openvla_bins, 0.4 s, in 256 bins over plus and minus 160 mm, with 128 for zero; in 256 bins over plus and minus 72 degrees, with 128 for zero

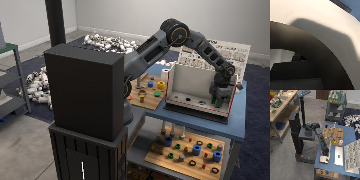R 414 66 1198, -5 88 48, 25 47 -84, 26. Base. Camera 701, 3 -87 -48

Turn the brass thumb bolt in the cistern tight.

128 127 131 126 161 146 0 128 128 128
